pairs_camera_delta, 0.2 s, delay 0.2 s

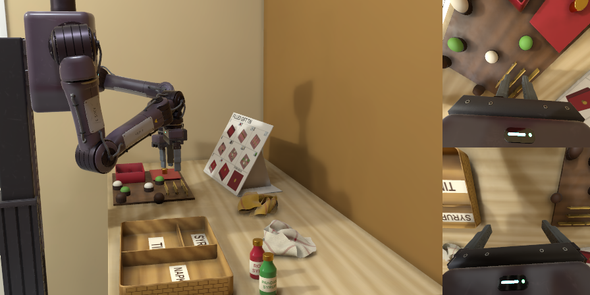R -158 53 1699, 1 98 20, -28 -19 94, 110. L -214 64 2014, 1 98 20, 69 -15 71, 26. Base. Camera 573, -1 -98 -20

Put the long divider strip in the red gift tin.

R: position x=+0 y=+0 z=+0 rotation rx=+0.1 ry=+0.0 rz=+0.0 | L: position x=+35 y=+14 z=-13 rotation rx=+0.2 ry=+16.8 rz=+3.3 | base forward=+0 left=+0 turn_left=+0.0
